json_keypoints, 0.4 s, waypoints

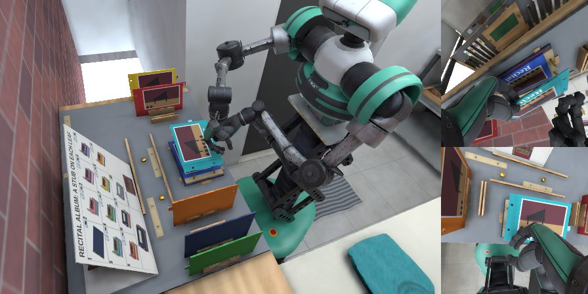R 423 32 151, -56 31 -77, 66 -38 -64, 18, tips 15 30 124, 23 63 125, 7 63 125, -10 40 66, -21 39 60. L 438 -85 106, 99 2 10, -11 15 98, 0, tips 14 -40 124, 23 -53 126, 5 -53 125, -10 -43 56, -22 -42 51. Base. Camera 749 591 868, -32 -59 -74, -92 37 11
{"right": {"points": [490.3, -5.7, 243.4, 410.4, 39.1, 163.5, 435.3, 24.6, 139.4], "thumb": [14.8, 30.5, 124.3], "index": [23.4, 63.2, 125.4], "middle": [6.5, 62.9, 124.8], "ring": [-9.6, 40.1, 66.0], "little": [-21.3, 38.9, 59.7]}, "left": {"points": [319.1, -87.8, 93.1, 437.3, -83.6, 115.4, 439.4, -86.7, 95.7], "thumb": [14.0, -39.5, 123.7], "index": [22.5, -52.9, 125.6], "middle": [5.1, -53.3, 124.5], "ring": [-10.0, -42.8, 55.7], "little": [-21.8, -41.7, 51.2]}, "base": [0.0, 0.0, 0.000]}

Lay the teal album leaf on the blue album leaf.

{"right": {"points": [489.7, -3.7, 209.8, 413.5, 38.8, 126.3, 430.8, 28.7, 109.5], "thumb": [15.7, 40.4, 122.1], "index": [22.9, 57.7, 124.5], "middle": [6.0, 58.8, 123.9], "ring": [-10.3, 40.1, 64.7], "little": [-20.8, 39.0, 58.9]}, "left": {"points": [318.0, -92.1, 77.9, 436.4, -83.9, 98.3, 438.3, -87.0, 78.6], "thumb": [16.8, -62.5, 113.7], "index": [20.0, -38.8, 119.6], "middle": [5.1, -42.9, 118.9], "ring": [-10.2, -42.6, 55.6], "little": [-21.3, -41.3, 51.6]}, "base": [0.0, 0.1, 0.000]}
